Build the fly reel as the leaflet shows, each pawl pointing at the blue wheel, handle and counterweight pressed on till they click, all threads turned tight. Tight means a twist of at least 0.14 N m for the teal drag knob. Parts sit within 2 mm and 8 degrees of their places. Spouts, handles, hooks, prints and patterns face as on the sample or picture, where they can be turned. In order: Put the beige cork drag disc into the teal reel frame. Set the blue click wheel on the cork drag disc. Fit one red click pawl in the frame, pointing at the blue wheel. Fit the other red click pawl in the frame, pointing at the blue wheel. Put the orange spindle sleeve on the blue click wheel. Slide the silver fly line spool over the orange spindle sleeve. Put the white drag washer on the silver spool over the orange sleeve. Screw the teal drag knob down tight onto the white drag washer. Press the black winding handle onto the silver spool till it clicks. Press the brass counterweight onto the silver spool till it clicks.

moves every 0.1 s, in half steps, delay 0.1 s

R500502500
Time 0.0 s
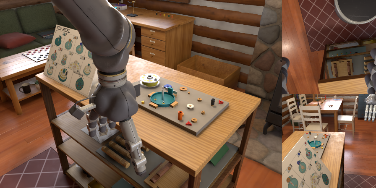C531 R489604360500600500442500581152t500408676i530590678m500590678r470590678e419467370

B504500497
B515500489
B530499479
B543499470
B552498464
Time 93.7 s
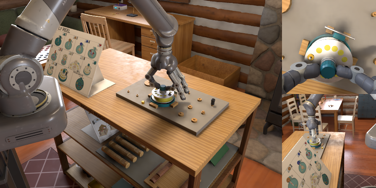C531 R526637486500600501586500449025t500473658i530601674m500521660r470602673e466503444

R500502500498610499500
R500502500500608500500
R498502499500608500500
R498504499500608500500
R498504499500608500500
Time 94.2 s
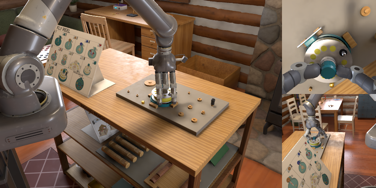C531 R526637486500600500498500400025t500473658i530601674m500521660r470602673e459504454

R500502500500602500500
R500502500500586500500
R500502500500562500500
R500502500500532500500
hold
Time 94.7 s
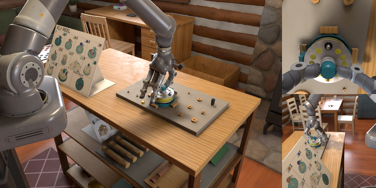C531 R526637486500600501427501432025t500473658i530601674m500521660r470602673e453508462

hold
R500504500498510499500
R500504500500520500500t500509496i500503498m500488495r500502498
R500504500500524500500t500516492i500504498m500477487r500503498
R500504500500524500500t500522488i500501499m500468479r500500499e496498501
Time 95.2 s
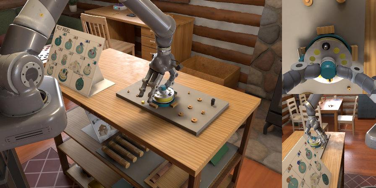C531 R526637486500600501420500440023t500474657i530602673m500521660r470602673e452508463

R500502500500524500500i500496502m500468480r500496502
R500502500500524500500r500494503
R500502500500524500500i500494503m500467480r500494503
R500502500500524500500
R500502500500524500500
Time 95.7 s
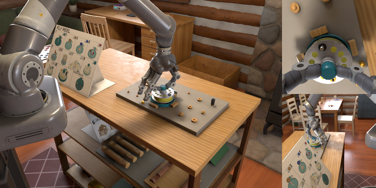C531 R526637486500600500409500460021t500476657i530598675m500521659r470597675e451509465

R500502500501524498500
R500502500501524498500i500498501r500498501e482504512
R500502500500524500500e478512521
R502502501500524500500e474516526
R502502501501524498500e474518528
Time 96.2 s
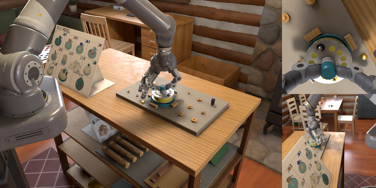C531 R526637486499600500402499482021t500476657i530595676m500520659r470595676e448512469

R500502500501524498500e472518526
R500502500501524498500e474522526
R502502501500524500500e474524528
R500502500500524500500e474526526
R502502501501524498500e474528526
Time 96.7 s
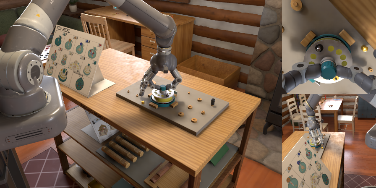C531 R526637486499600500400499505021t500476657i530595676m500521659r470595676e442519477

R502502501501524498500e474530526
R500502500500524500500e476532527
R500502500500526500500e477534525
R502502499499526498500e477534523
R502502501499524498500e480534522
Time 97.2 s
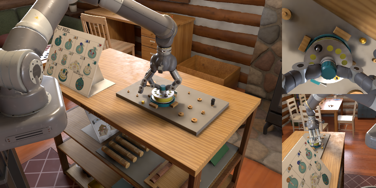C531 R526637486500600500405500530021t500476657i530595676m500521659r470595676e435531486

R502502499500524500500e478550527
R502502499500524500500e478562529
R500502500500516500500e483542518
hold
hold
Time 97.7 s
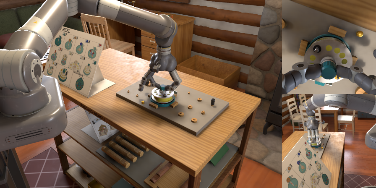C531 R526637486500600500410500544021t500476657i530595676m500521659r470595676e431542492

hold
Rt500511495m500482491
R502502499t500501500m500499500
Rt500498500m500501500
Rt500497500m500501500
R500504500t500496499m500502499
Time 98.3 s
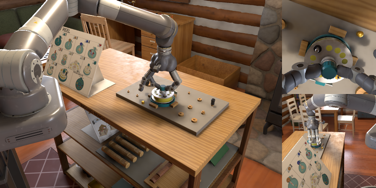C531 R526637486499600500411499545026t500474657i530595676m500523660r470595676e432543492

Rt500493500i500509496m500506500r500509496
Ri500517491m500507499r500517491
Rt500497501i500519489m500506500r500517490
Ri500515490m500502500r500516489
Ri500513490r500515489
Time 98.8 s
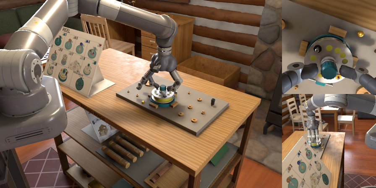C531 R526638486500600500411500545039t500468657i530611668m500530660r470610668e431543492

Ri500511491
Rr500507494
hold
hold
R500482500i500501499e491498502
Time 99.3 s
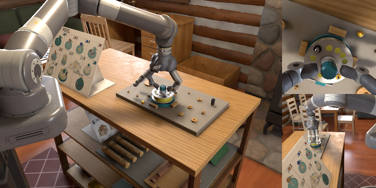C531 R526638486500600500411500545038t500468658i530624658m500530660r470623658e431543492

R507462498500496500500r500501499e493502502
R527452493501484498500e513504499
R551458489500468500500t500504500m500496500e540492490
R577480481500452500500t500505500m500495500e577480477
R595504478500442500500m500495500
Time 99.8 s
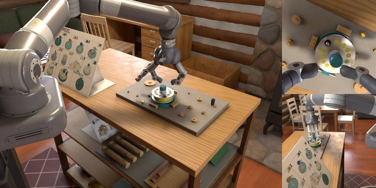C531 R534627485500600500404500528035t500470658i530625657m500528660r470625657e439543490

R604516476500438500500t500504498i500498502m500493497r500498503
R603520478500438500500t500501500i500501500m500499500r500500501
R601524477502438499500t500502499i500498502m500493498r500498502
R600524475502438499500t500507497i500495505m500487495r500493506
R599526477501438498500t500499500i500500499m500502501r500501499
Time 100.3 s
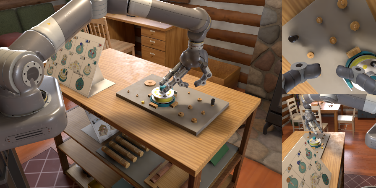C531 R559631478499600500403499476026t500474657i530625657m500523659r470624657e463543480

R592528479501444496500t500498501i500503498
R566532485503460497500r500508493
R539530492502476499500
R517520498501488498500r500502498
hold
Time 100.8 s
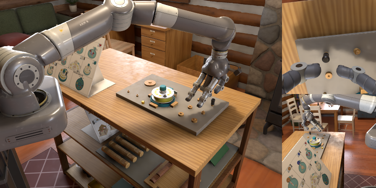C531 R580639473499600500424499435027t500473658i530624657m500524660r470625657e484552466

hold
Rr500502498
R500504500
R499514502
R499526502
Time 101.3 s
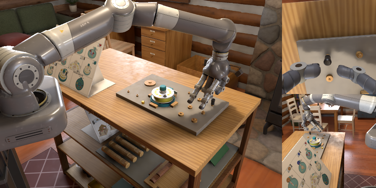C531 R580639473500600500424500435028t500473658i530624657m500524660r470622659e484552467

R499534502
R500538500
R500530500
R500518500
R501510498
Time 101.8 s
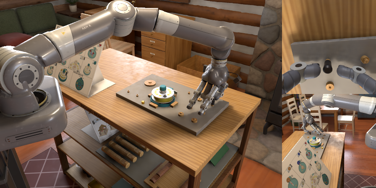C531 R580647473500600500424500435028t500473658i530624657m500524660r470622659e485555467

hold
hold
Rt500504500m500496500r500502498
Rt500505500
Rt500505500m500495500
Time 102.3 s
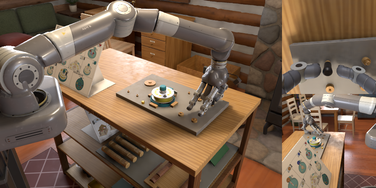C531 R580648473500600500424500435023t500475658i530624657m500522660r470622660e485556467

Rt500504500m500495500r500503497
Rt500503500m500495500
Rt500503500m500495500
Rt500503500m500495500
Rt500500499i500499501m500499499r500503497
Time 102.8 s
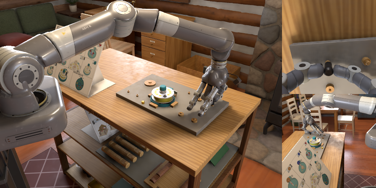C531 R580648473500600500424500435014t500479658i530624657m500517660r470621660e485556467

Rt500501498i500494505m500497498r500499500
Ri500493506r500497502
Rt500503499i500492506m500495498r500496503
Ri500492506m500496499r500499501
Ri500492506r500501499
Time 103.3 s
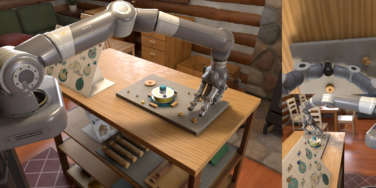C531 R580648473500600500424500435013t500479657i530616664m500516660r470612667e485556467

R500500500i500493505
R500492500i500493505m500496498r500500499
R496486501i500494503r500497502
R475482502r500495504e472474519
R452482502500498500500i500498501r500493504e452462533
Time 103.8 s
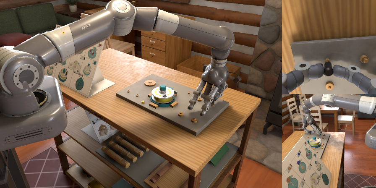C531 R579646473500600500424500435013t500480658i530606670m500516660r470613667e484555467

R427478503500496500500r500497502
R410476503500494500500r500501499
R402474503r500498501
R400474504499496502500r500498501
R400474504498494501500
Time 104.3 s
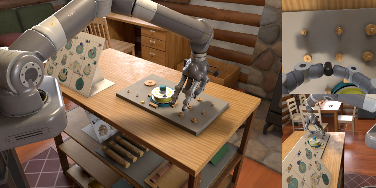C531 R557639474501600501426502432013t500480658i530606671m500516660r470608670e466540477

R400476502498494501500r500498501
R402478503e414452510
R408484502499496504500e420460506
R431498504
R458510501498498501500
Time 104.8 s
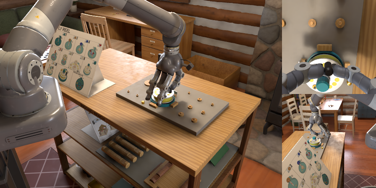C531 R531633476501600501430501429013t500480658i530605671m500516660r470605671e442526482

R484510500
R496506501
R500502500499500502500
hold
R500502500
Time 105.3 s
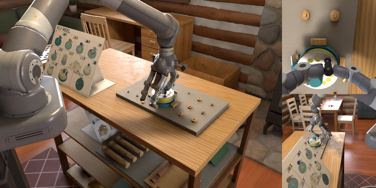C531 R527634476500600500430500429013t500480658i530605671m500516660r470605671e438525482

R500506500
R502508501
R502512501
R500514500
R498516499
